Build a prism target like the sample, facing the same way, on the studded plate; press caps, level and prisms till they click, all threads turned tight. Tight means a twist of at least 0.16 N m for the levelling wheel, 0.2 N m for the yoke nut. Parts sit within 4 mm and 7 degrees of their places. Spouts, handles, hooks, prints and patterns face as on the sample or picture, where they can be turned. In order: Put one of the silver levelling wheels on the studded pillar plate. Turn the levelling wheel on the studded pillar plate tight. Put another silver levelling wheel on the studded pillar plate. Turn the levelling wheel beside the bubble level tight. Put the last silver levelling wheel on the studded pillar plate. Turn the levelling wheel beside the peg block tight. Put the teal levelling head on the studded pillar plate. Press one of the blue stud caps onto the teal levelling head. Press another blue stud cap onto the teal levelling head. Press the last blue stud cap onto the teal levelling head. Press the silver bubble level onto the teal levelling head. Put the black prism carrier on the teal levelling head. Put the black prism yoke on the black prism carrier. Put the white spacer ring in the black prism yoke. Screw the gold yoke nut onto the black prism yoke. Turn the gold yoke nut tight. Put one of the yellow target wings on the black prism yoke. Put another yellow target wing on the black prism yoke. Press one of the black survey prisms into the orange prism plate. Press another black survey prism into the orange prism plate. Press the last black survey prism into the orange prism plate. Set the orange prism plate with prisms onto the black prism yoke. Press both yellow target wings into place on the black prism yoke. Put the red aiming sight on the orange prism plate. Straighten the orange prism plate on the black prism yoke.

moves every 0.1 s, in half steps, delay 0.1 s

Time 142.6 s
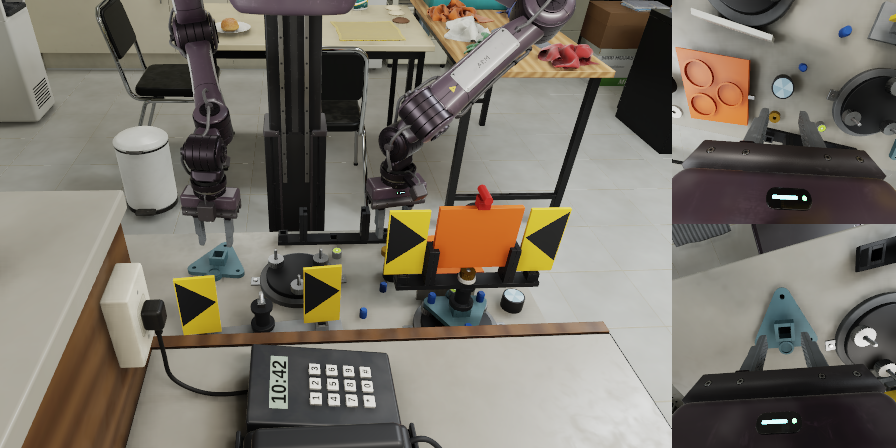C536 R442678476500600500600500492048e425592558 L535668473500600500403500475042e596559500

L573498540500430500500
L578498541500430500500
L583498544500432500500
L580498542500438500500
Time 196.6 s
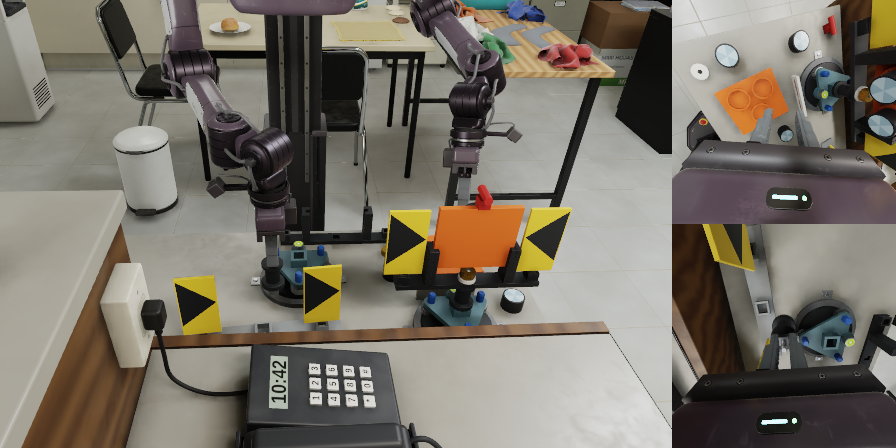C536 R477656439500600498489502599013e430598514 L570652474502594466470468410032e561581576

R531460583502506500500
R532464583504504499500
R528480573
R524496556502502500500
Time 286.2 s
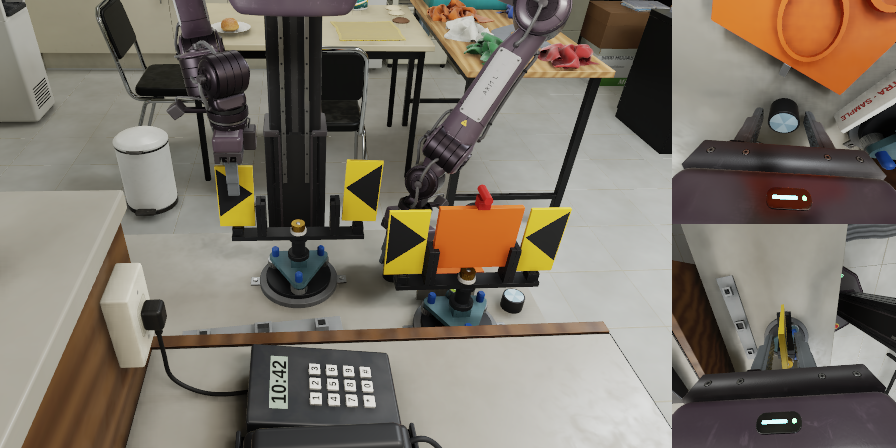C536 R458634461500600500494500600028e431597544 L537688468479597486556500417058e592559493

hold
L498498500
hold
L498498499
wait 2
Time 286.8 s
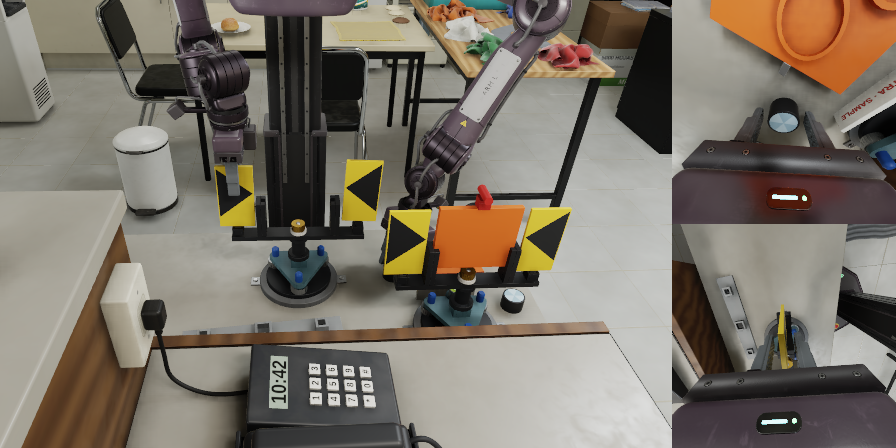C536 R458634461500600500494500600028e431597544 L537688467479597486556500417058e592559493

hold
L499498502500500500460
L499498502500500500460e496496493
L499498502500500500460
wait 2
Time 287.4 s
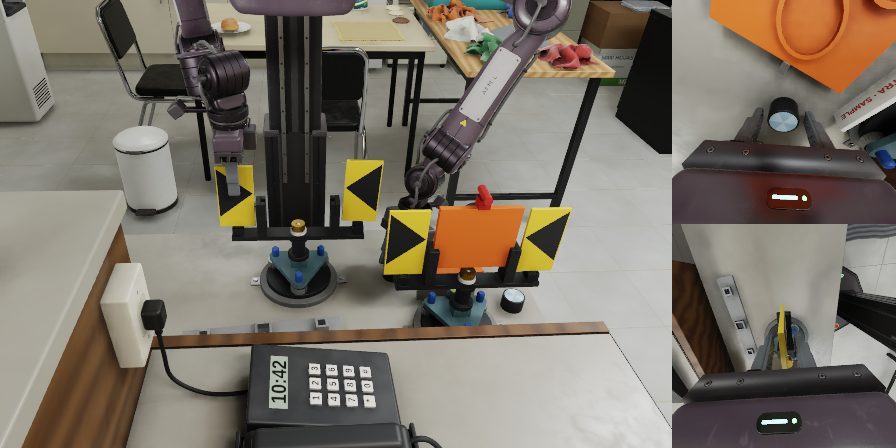C536 R458634461500600500494500600028e431597544 L537688467478597486556500417058e592558492

L499500502498500500460
L498500500498500500490
L499500502500500498490
L503490503500504498490
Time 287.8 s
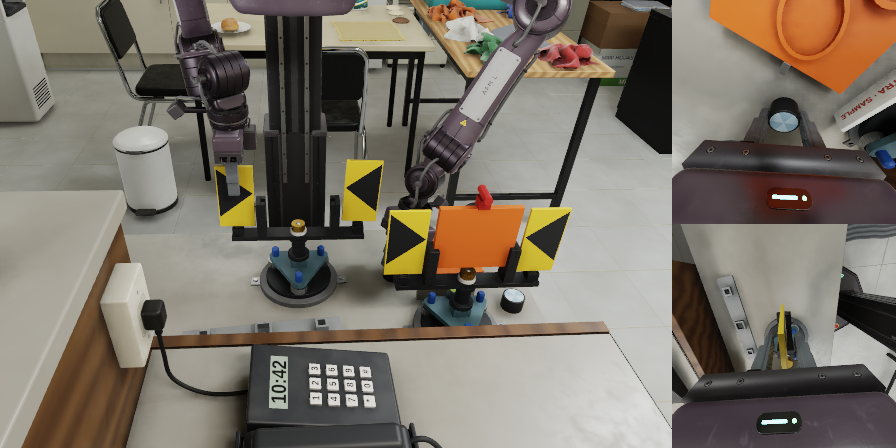C536 R458634461500600500494500600028e431597544 L537688467478596485555500417042e592558493

L513472509500508500500e524484521
L529454516500512500500e539468534
L550446527500520500500
L564446536500524500500e550448552
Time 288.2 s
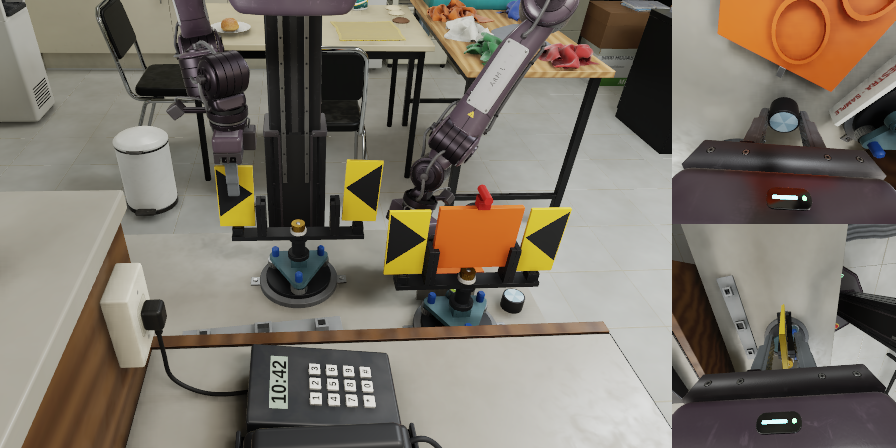C536 R458634461500600501494499600028e431597544 L540683469478597487551500414042e597554497

L572452542502526500500e546454563
L569468539502524500500
L557494531500520500500
L538510522500514500500
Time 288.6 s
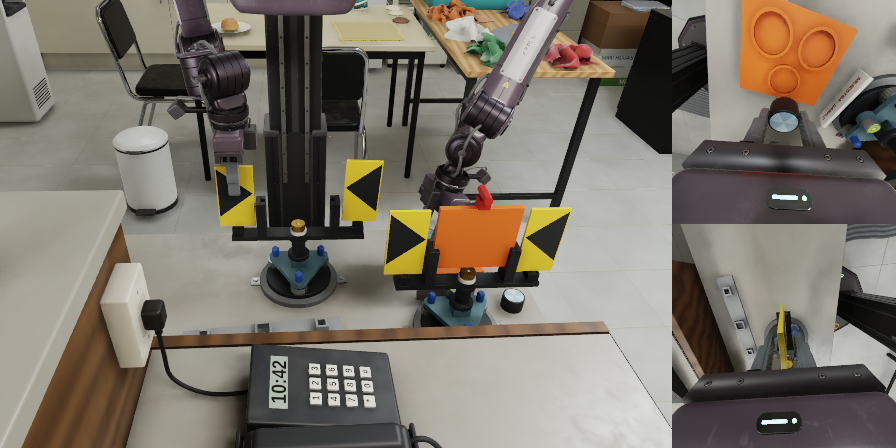C536 R458634461500600500494500600028e431597544 L556673477476597492534500406042e607544509

L515516511500506500500
L500514500
hold
L499500502
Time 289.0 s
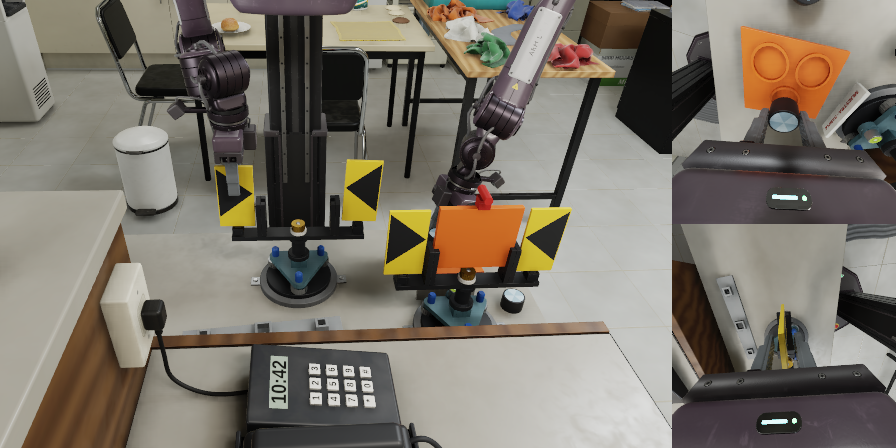C536 R458634461500600501494499600028e431597544 L561676480475597493527500404042e607544510

hold
hold
hold
L498508500
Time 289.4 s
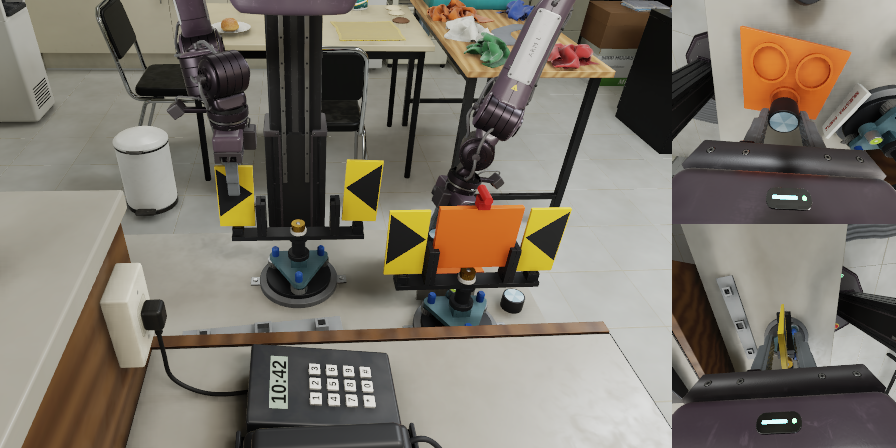C536 R458634461500600500494500600028e431597544 L561676480475597493527500404042e607544510

L496516501500502500500
L496518501
L498518500
L497516503
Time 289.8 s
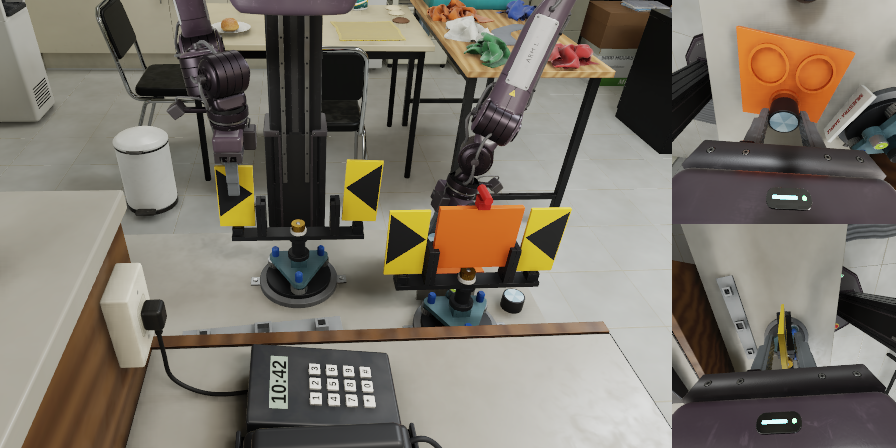C536 R458634461500600500494500600028e431597544 L561679480475597493527500404042e606546509

L499512502
L498506500
hold
hold
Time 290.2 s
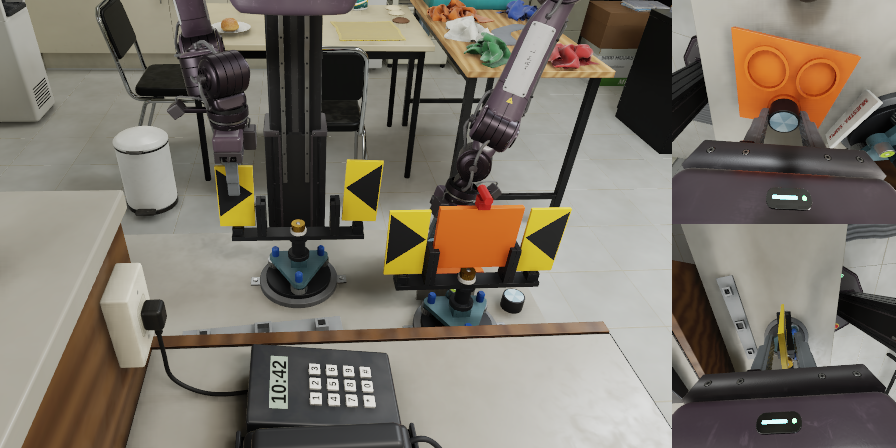C536 R458634461500600500494500600028e431597544 L561682480475597493527500404042e605548507

hold
hold
L499500502
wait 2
L499510502
L499518502
L499524502
L499530502
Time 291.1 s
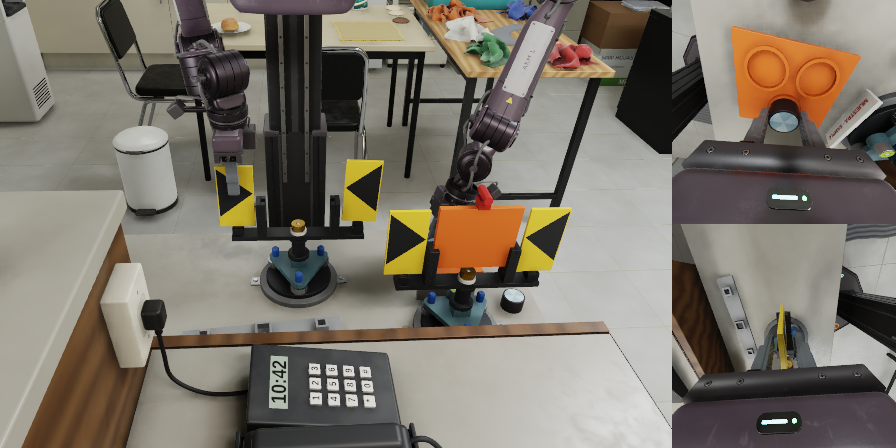C536 R457634461500600500494500600028e431597544 L560683480475597493527500404042e605548507

hold
hold
L499514502
L499502502
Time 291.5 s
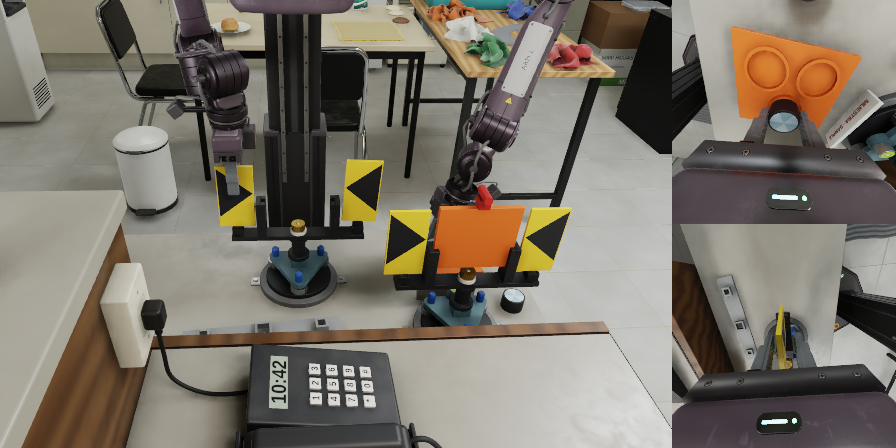C536 R457634461500600500494500600028e431597544 L560683480475596493527500404042e604549507

L499500502
hold
hold
hold
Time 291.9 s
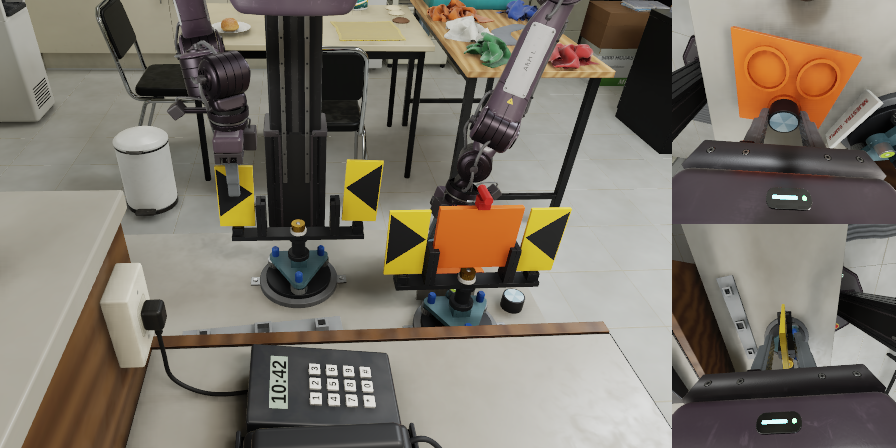C536 R458634461500600501494499600028e431597544 L560683480475596493527500404042e605549508

L499500502500502498512
hold
L499500502
hold
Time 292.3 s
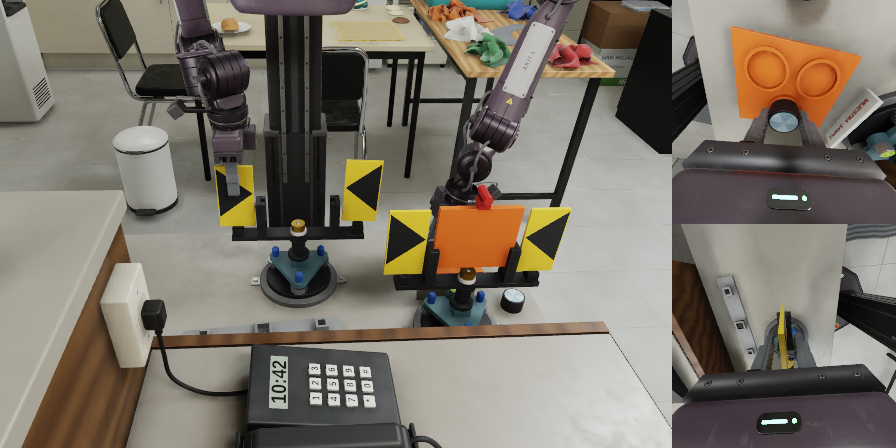C536 R458634461500600500494500600028e431597544 L560683480475597493526500403042e605549508

hold
hold
hold
hold
L500476500502496500504
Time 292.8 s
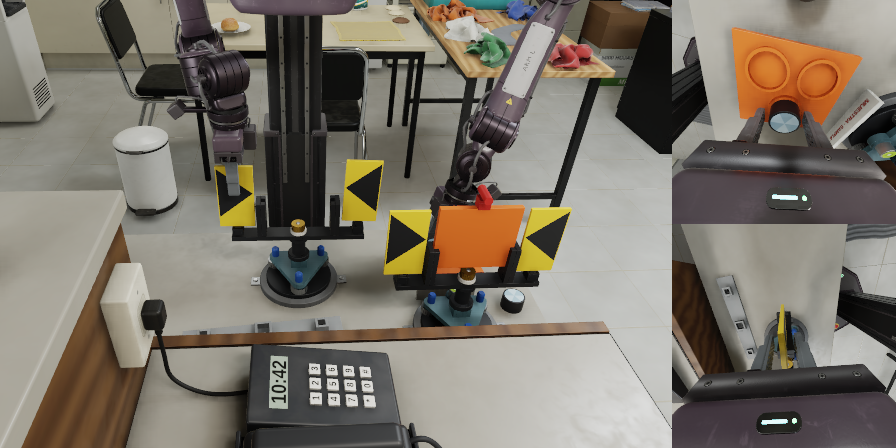C536 R458634461500600500494500600028e431597544 L560683480475597493526500403054e605549508

L504456501502492500500
L522452507505482495500
L538460511508474492500
L546474511508470492500e513472521
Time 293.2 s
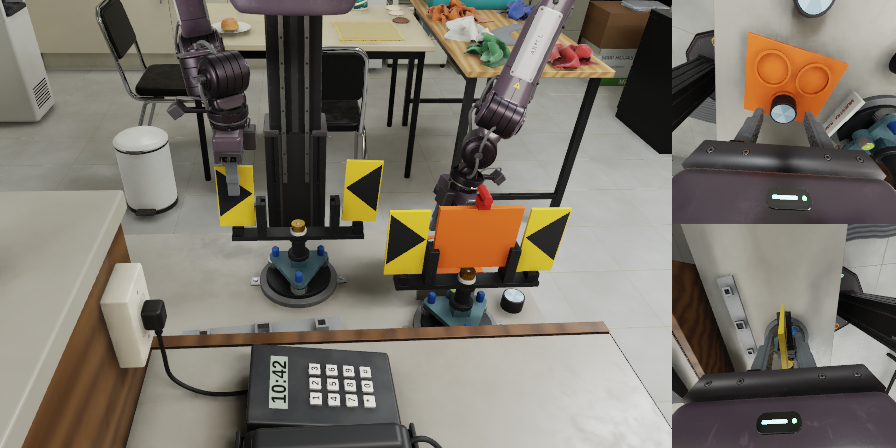C536 R458634461500600500494500600028e431597544 L564674481478597494536502407058e608543512

L548486513509468494500
L550494511508466492500
L548500513508466490500
L546502511508468492500
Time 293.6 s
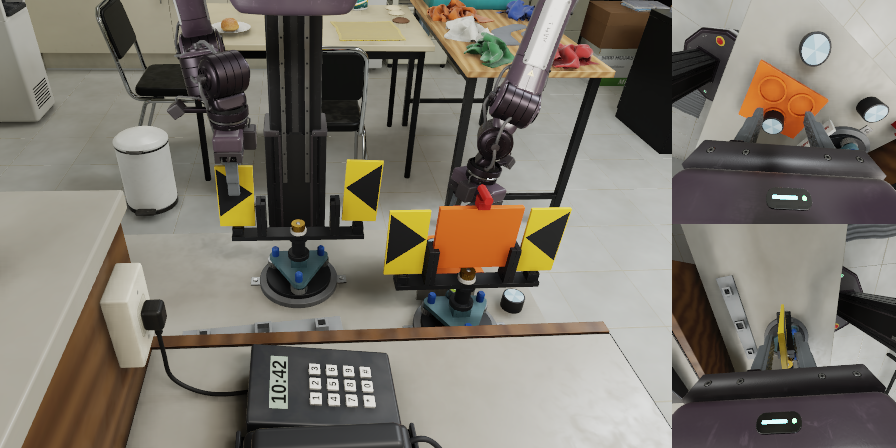C536 R458634461500600500494500600028e431597544 L575672483486599496558505419058e610539517

L548504511506468492500
L548508511506468490500
L548512513506468490500
L548516511504468491500
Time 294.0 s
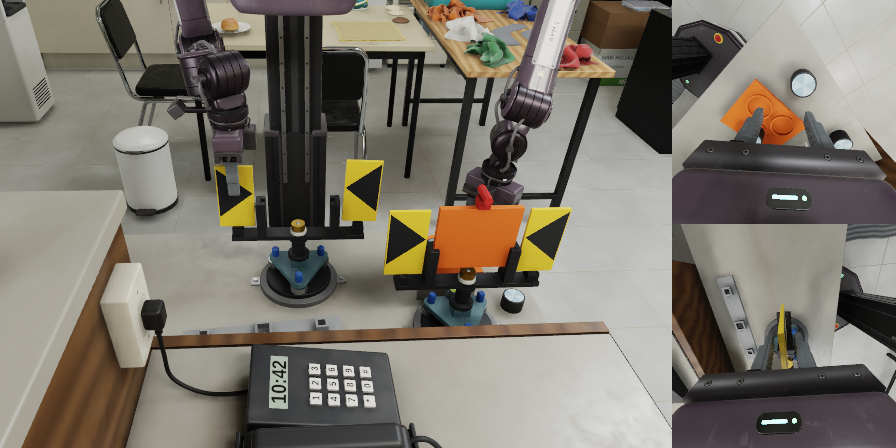C536 R458634461500600500494500600028e431597544 L586674485493600498577504436058e611538519

L546520511502470491500
L535524510502476491500
L522524505501484494500
L507514502501492498500
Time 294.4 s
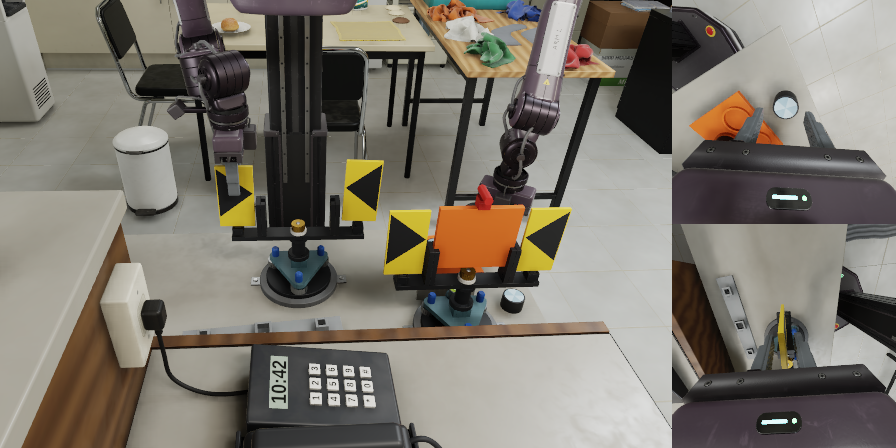C536 R458634461500600500494500600028e431597544 L596679487499600500589500454058e610541518

L500502502
hold
hold
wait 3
L499496502
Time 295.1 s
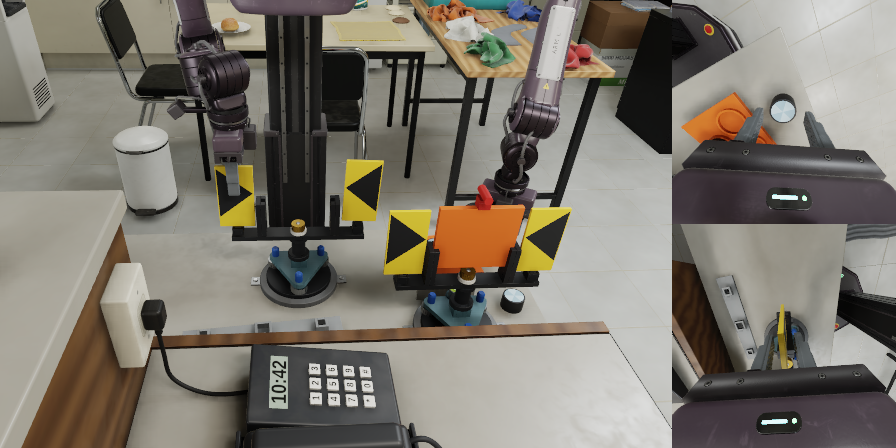C536 R458634461500600500494500600028e431597544 L596680487500600500590500456058e609542517

hold
hold
hold
L496520501
L494540499e484528469
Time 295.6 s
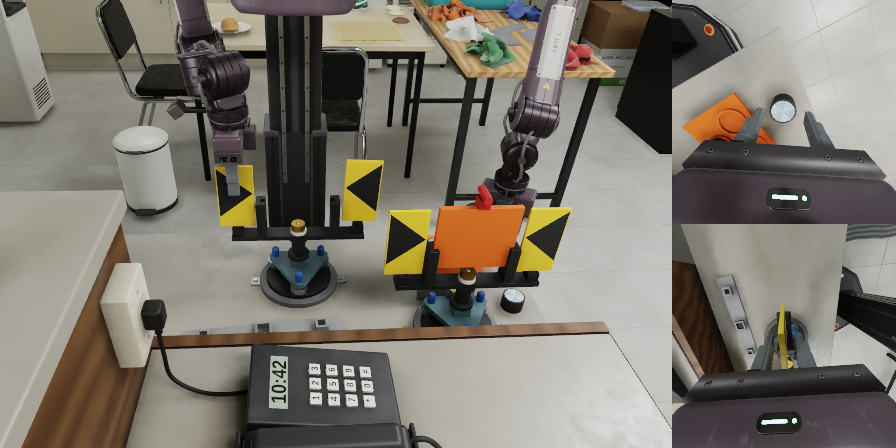C536 R458634461500600500494500600028e431597544 L596680488500600500590500455058e610542517

L494540499
L498530499498500499500
L499516502
L499504502
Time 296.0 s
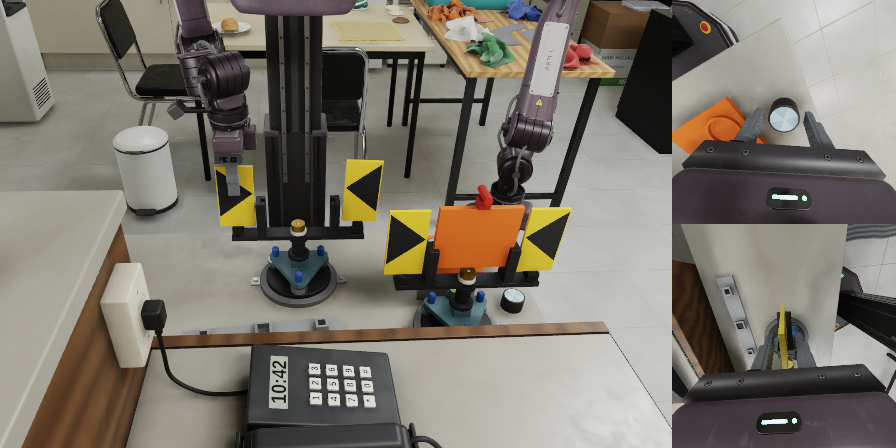C536 R458634461500600501494499600028e431597544 L596688487500600500590500456058e606548512

hold
hold
L499498502500500500460
L499498502500500500460
L499498502500500500460
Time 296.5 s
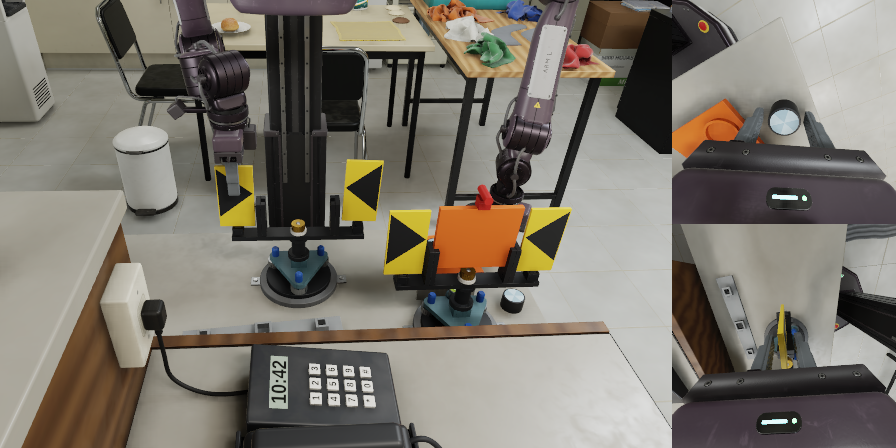C536 R458634461500600500494500600028e431597544 L596689487500600500590500456058e606548512

L499498502500500500460
L499498502500500500460
L498498500500500500490
L498496500500500500490
L494486499500494500490
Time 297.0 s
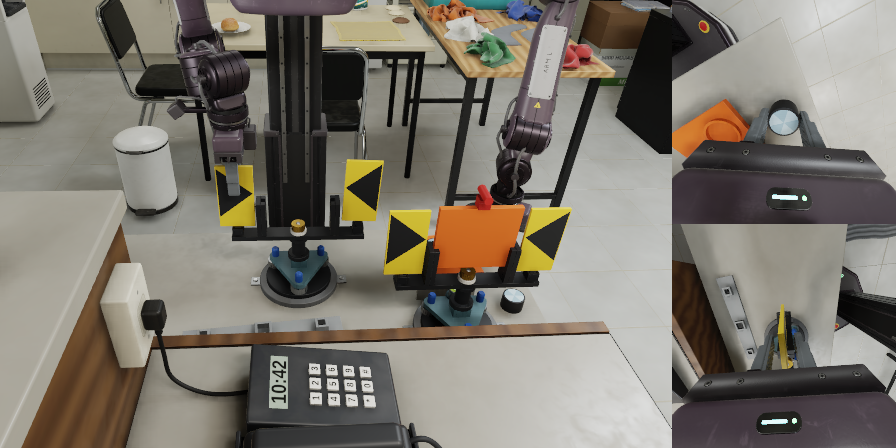C536 R458634461500600500494500600028e431597544 L596689487500600500590500456042e606548512

L489472497500484498500
L483466490500476498500
L476464487500470500500
L472466486500466500500
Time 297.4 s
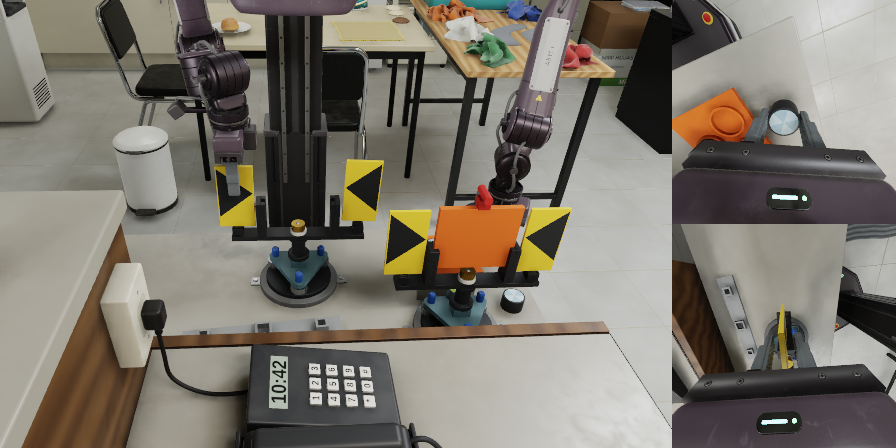C536 R458634461500600500494500600028e431597544 L594684486501600500594499466042e608546514

L472470486500466500500
L471474484500468500500
L470476485500466500500
L470478485500466500500
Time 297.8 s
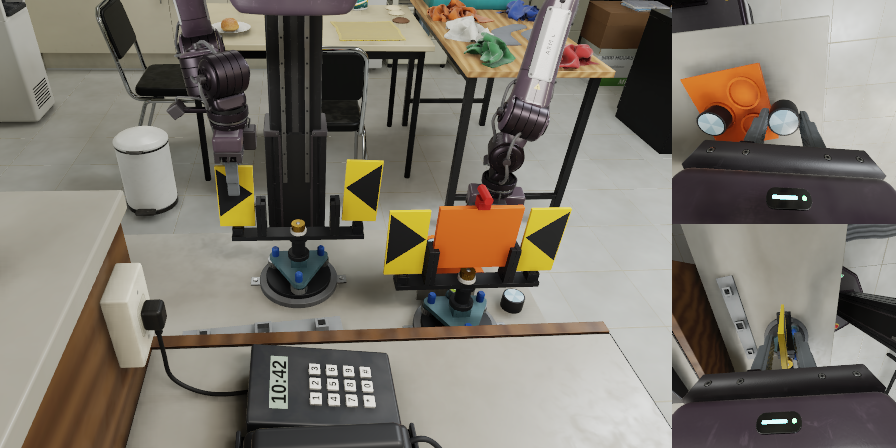C536 R458634461500600500494500600028e431597544 L588678482500600500600500491042e609543515

L470480485500466500500
L465482482500466500500e496500484
L464486480498468500500
L467498483500472500500
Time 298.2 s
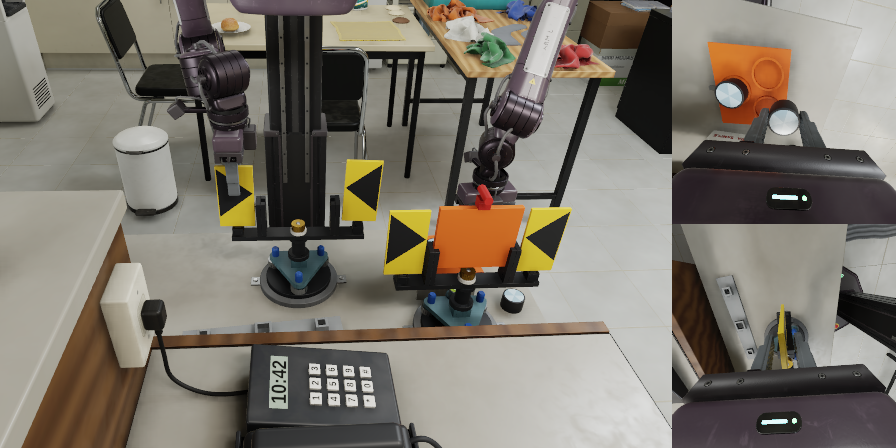C536 R458634461500600500494500600028e431597544 L581674478500600500598500518042e608543514

L474510488500476500500
L484518494500486500500
L493518498
L498510500
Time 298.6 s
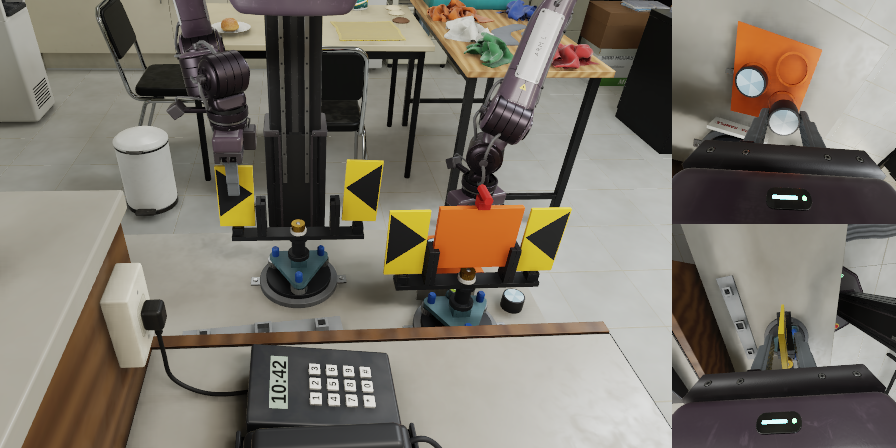C536 R458634461500600500494500600028e431597544 L576675475500600500594500535042e606546510

hold
hold
L496506501
L496516501498502500500
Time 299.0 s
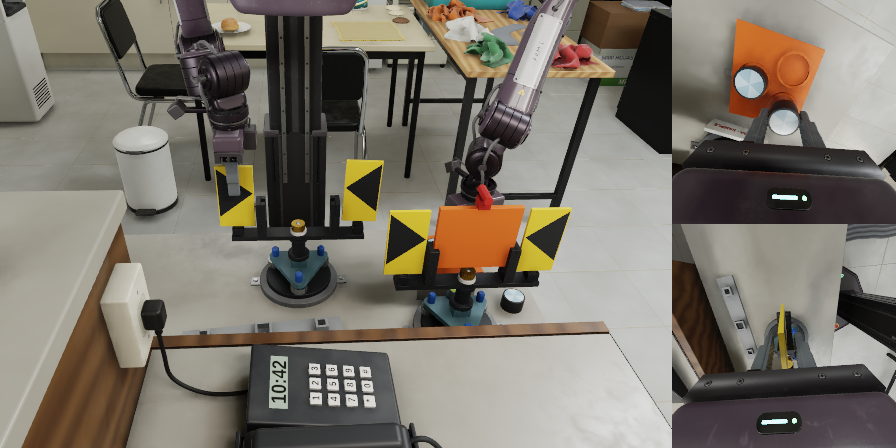C536 R458634461500600500494500600028e431597544 L576677475500600500594500535042e606547510

L496520501498504500500
L498518500
L498516500
L499512502
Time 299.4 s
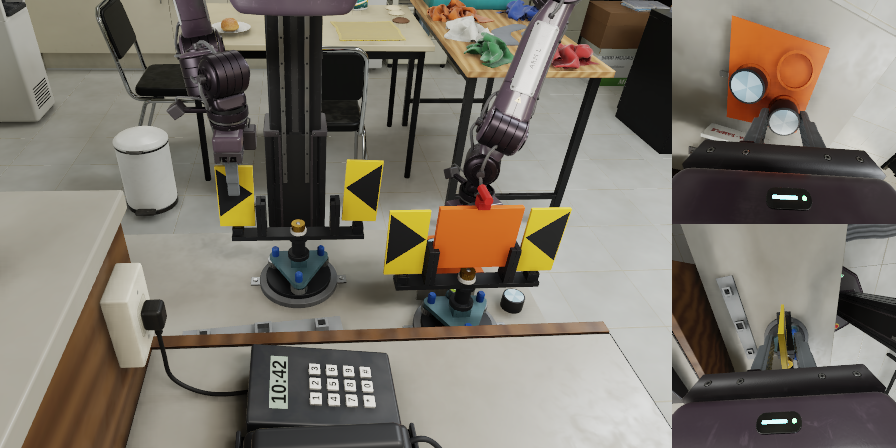C536 R458634461500600500494500600028e431597544 L576681475500600499594500533042e604550508

L499504502
hold
hold
hold
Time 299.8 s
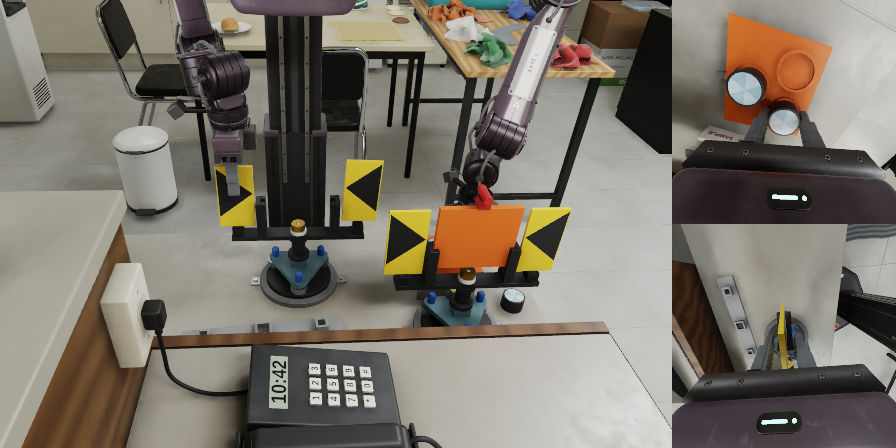C536 R458634461500600500494500600028e431597544 L575683475500600499594500533042e604551508

L499508502
L499516502
L499522502
L499526502
hold
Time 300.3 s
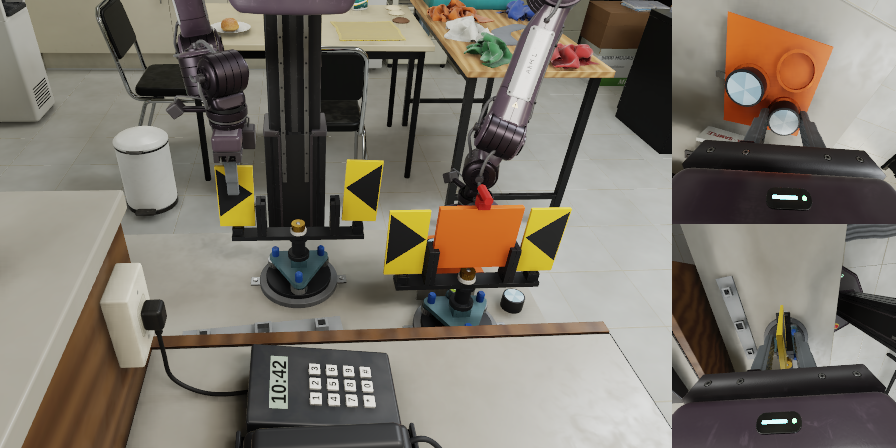C536 R457634461500600500494500600028e431597544 L575683475500600499594500533042e603552507

hold
hold
hold
L499512502
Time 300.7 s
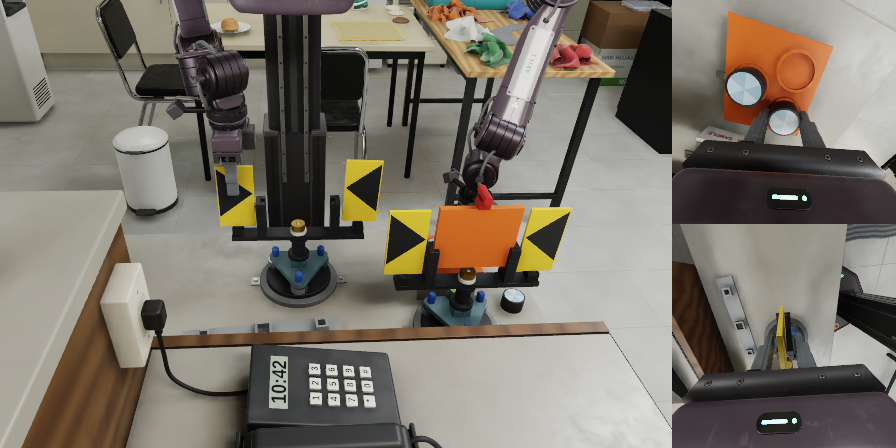C536 R457634461500600500494500600028e431597543 L575683475500600499594500533042e603552507

L499500502
L499498502
hold
R495498505
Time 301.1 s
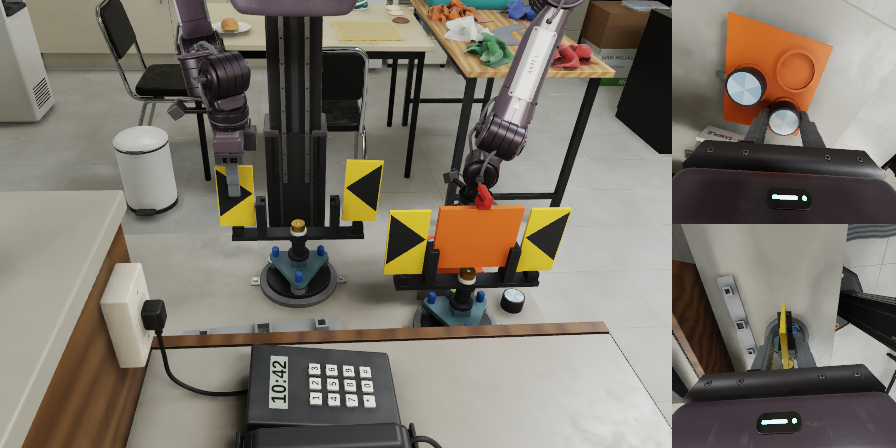C536 R458634461500600501494499600028e431597544 L576683474500600499594500533042e604552508

hold
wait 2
L498498500500500500512
hold
hold
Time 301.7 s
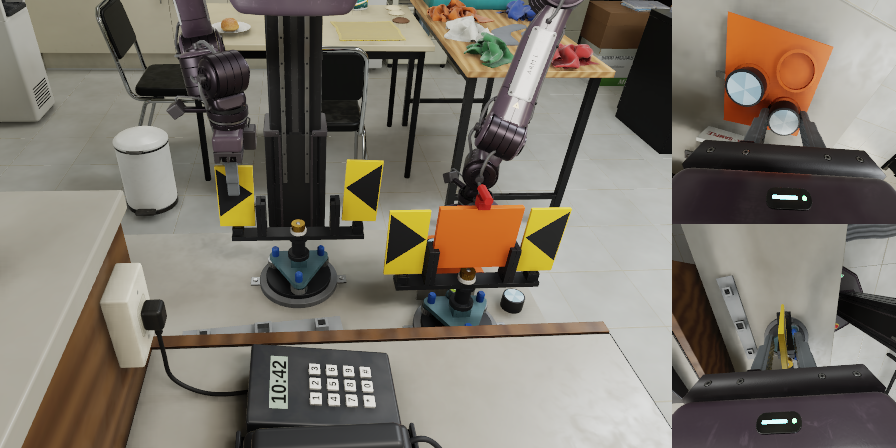C536 R458634461500600500494500600028e431597544 L575683475500600499594500533042e604552508

hold
L499498502
hold
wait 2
L501478498498508500504e506482499
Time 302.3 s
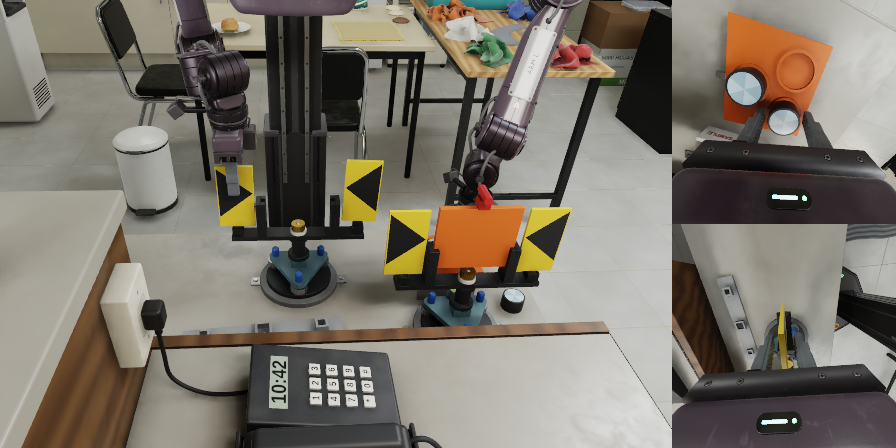C536 R458634461500600500494500600028e431597544 L575683475500600499594500533054e604552508

L506458490494518501500
L515454478492526502500
L523460466490532502500
L529470458490534502500
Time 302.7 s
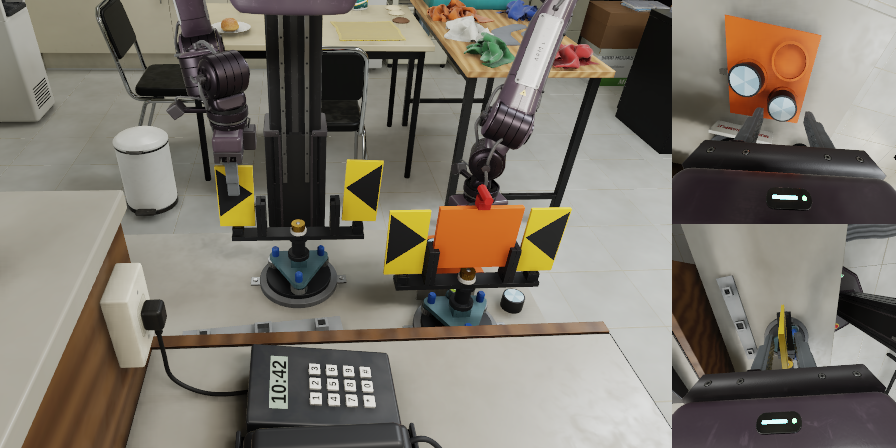C536 R458634461500600500494500600028e431597544 L578677472499600496598502521058e606546510

L530482456490534502500
L530490454488534503500
L530496456488534501500
L532502455487532499500
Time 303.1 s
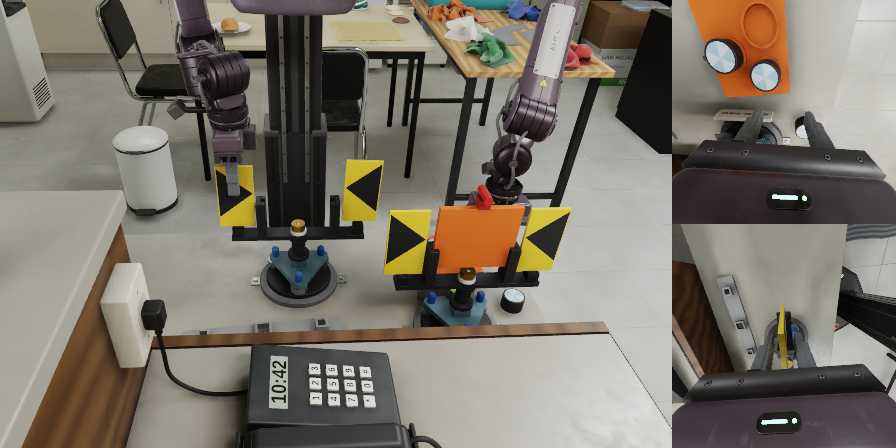C536 R458634461500600500494500600028e431597544 L584672462495599489600505494058e608543511

L532506455487532499500
L532512455487532499500
L530520456487532499500
L523526466489526498500
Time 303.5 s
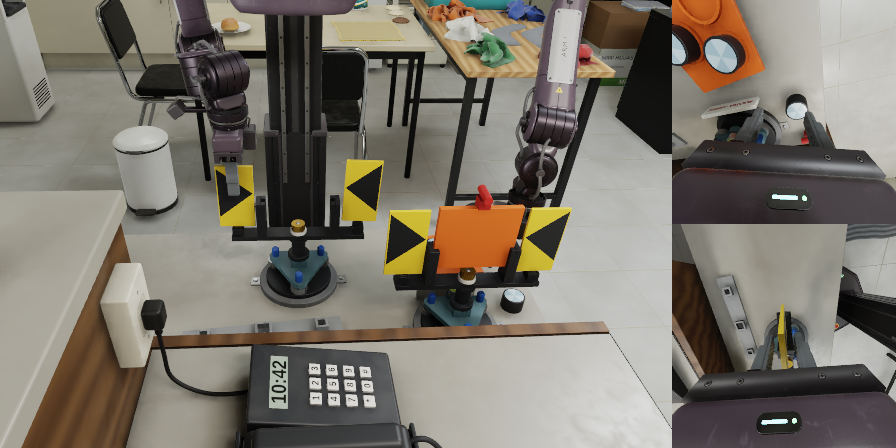C536 R458634461500600500494500600028e431597544 L592674451491598481595503469058e606544508

L513524478491516498500
L506514492496508499500
hold
hold
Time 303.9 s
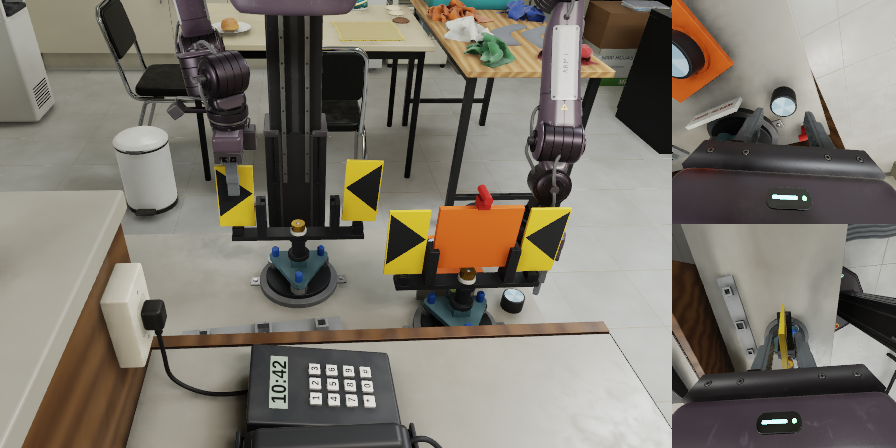C536 R458634461500600500494500600028e431597544 L596679446488597477590500455058e603549504

hold
L496520499e486514483
L493540498e475530475
L494540499e476534479
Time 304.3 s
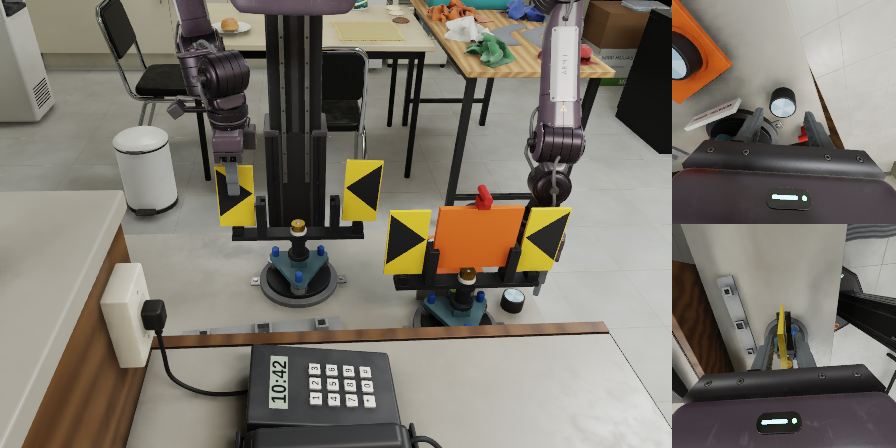C536 R458634461500600500494500600028e431597544 L596681446489597477590500456058e602550503

L497532503
L497516503
hold
hold
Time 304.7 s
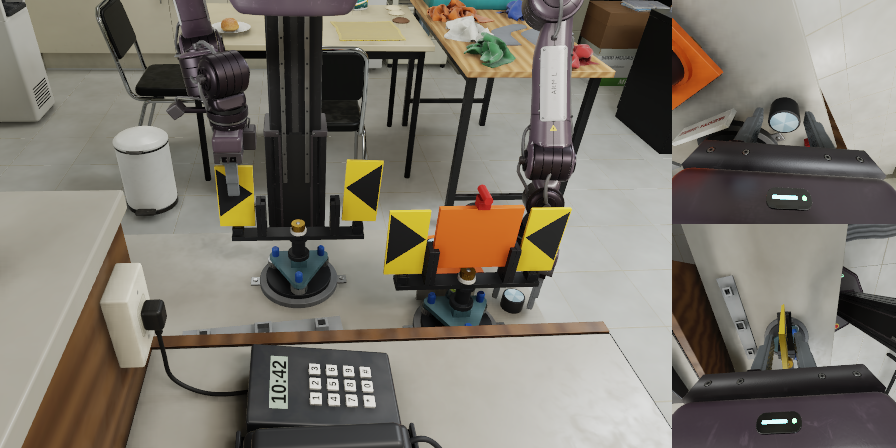C536 R458634461500600500494500600028e431597544 L595689445488597477590500456058e598555500

hold
L498498500500500500460
L498498500500500500460
L499498502500500500460
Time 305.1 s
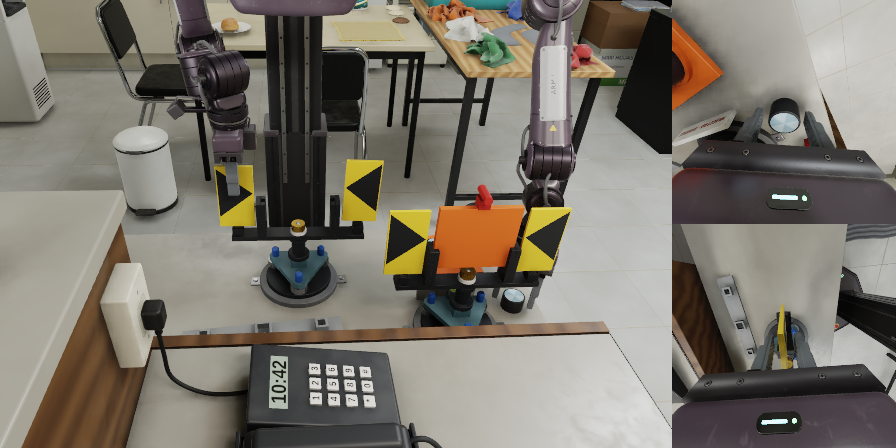C536 R458634461500600500494500600028e431597544 L595688445489597477590500456058e598555500

hold
hold
L499498502500500500460
L498498500500500500490
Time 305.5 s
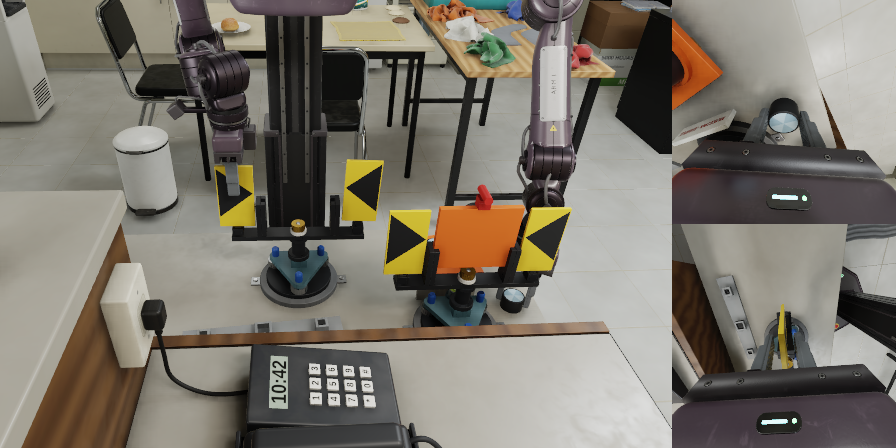C536 R458634461500600500494500600028e431597544 L595688445488597477590500456042e598555500

L498498500500500498490
L499494502500502498490
L496476507500504500500
L490456517500506500500
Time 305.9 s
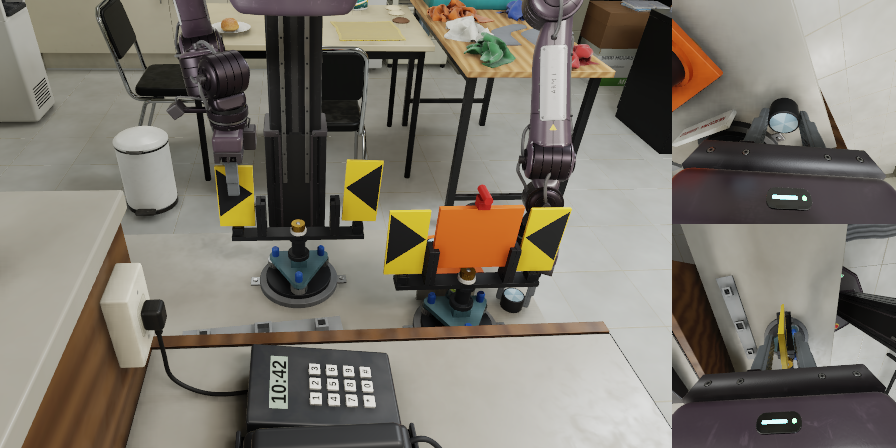C536 R458634461500600501494499600028e431597544 L595688446489597477589500455042e599555500

L481444540500510500500
L470442563500514500500
L461450575500518500500
L454462583500520502500
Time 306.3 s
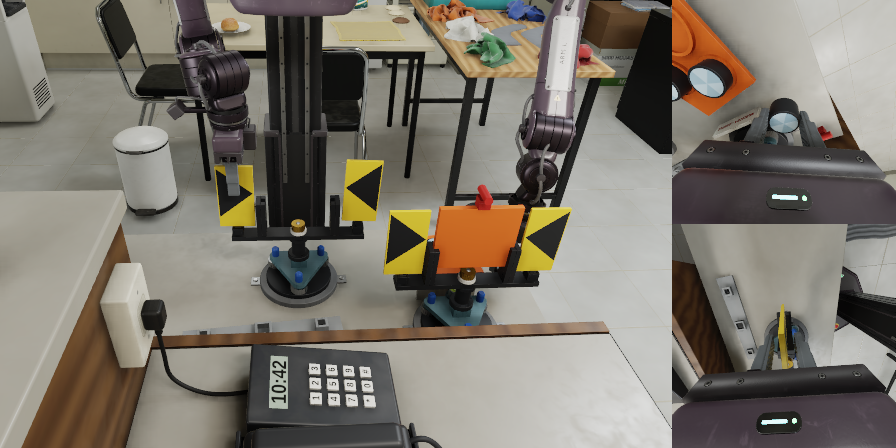C536 R458634461500600500494500600028e431597544 L590676456487597478585499447042e606545508

L455474587500520502500
L454482589500520500500
L453490588500520500500e510482531
L455498587500518500500
